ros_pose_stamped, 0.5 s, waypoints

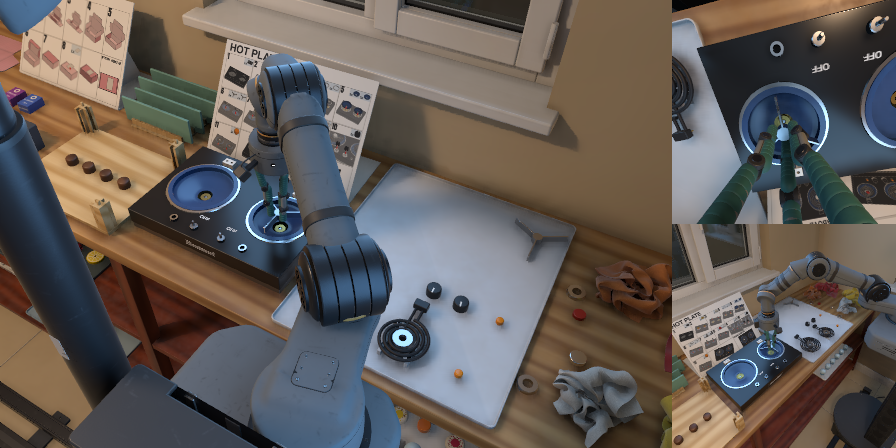R 537 379 86, -1 1 -100, -50 86 1, 20. Base. Camera -227 -198 982, 62 35 -70, 50 -87 1
pose: {position: {x: 0.5374, y: 0.3786, z: 0.0857}, orientation: {x: 0.261, y: -0.965, z: -0.004, w: 0.002}}
gripper: {position: 0.0203}
base: {forward: 0.0000, left: 0.0000, turn_left: 0.000}

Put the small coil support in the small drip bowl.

pose: {position: {x: 0.5367, y: 0.3778, z: 0.0757}, orientation: {x: 0.261, y: -0.965, z: -0.004, w: 0.002}}
gripper: {position: 0.0110}
base: {forward: 0.0000, left: 0.0002, turn_left: 0.000}
